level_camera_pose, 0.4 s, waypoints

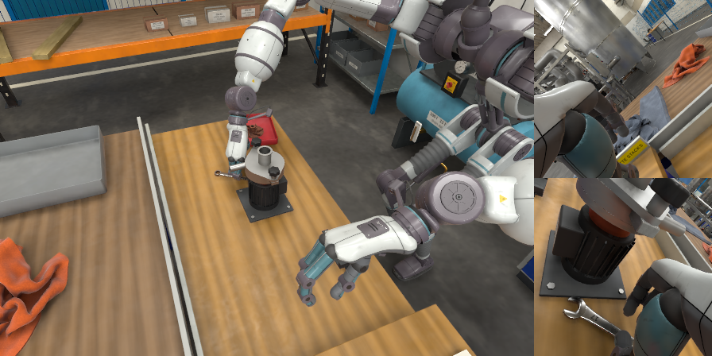R -81 800 884, -1 100 1, -19 1 -98, 12, tips 24 35 133, 26 81 135, 9 54 93. L 106 541 300, -35 89 -30, 88 42 21, 43, tips 21 -26 153, 30 -90 155, 6 -90 154. Base. Camera 1528, 1 68 73, 100 -2 0
R480700471499600501481501402012t500500500i500500500m500500500 L527635325465589470588542521043t500500500i500500500m500500500 B500500500

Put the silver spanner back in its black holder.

R479708471499600501481501402013t500500499 L526635325465589470588541521043t501499500
